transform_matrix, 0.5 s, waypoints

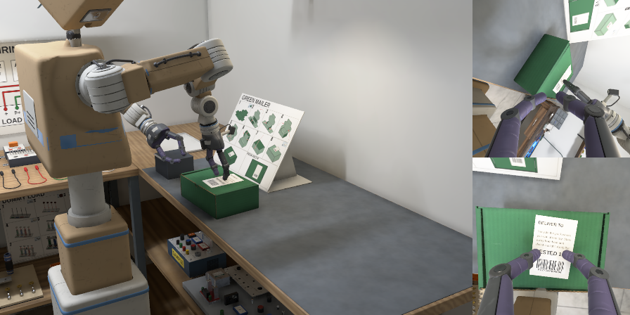R 415 -53 103, 20 1 -98, 6 -100 0, 35, tips 0 -26 146, 0 26 147. L 350 119 128, 36 -78 -51, 58 -24 78, 15, tips 0 16 146, 0 -16 147. Base. Camera -288 -1464 659, 45 84 -30, 88 -48 -2
right matrix: 0.978 0.063 0.198 0.415 0.063 -0.998 0.008 -0.053 0.198 0.004 -0.980 0.103; gripper: 0.035; thumb: 0.000 -0.026 0.146; index: 0.000 0.026 0.147
left matrix: 0.731 0.576 0.364 0.350 0.578 -0.241 -0.780 0.119 -0.362 0.781 -0.509 0.128; gripper: 0.015; thumb: 0.000 0.016 0.146; index: 0.000 -0.016 0.147
base: 0.000 0.000 0.000

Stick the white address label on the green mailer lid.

right matrix: 0.978 0.063 0.200 0.382 0.062 -0.998 0.014 -0.055 0.201 -0.001 -0.980 0.092; gripper: 0.034; index: 0.000 0.025 0.147
left matrix: 0.736 0.574 0.359 0.349 0.572 -0.245 -0.783 0.123 -0.361 0.782 -0.508 0.129; gripper: 0.014; thumb: 0.000 0.015 0.146; index: 0.000 -0.015 0.146
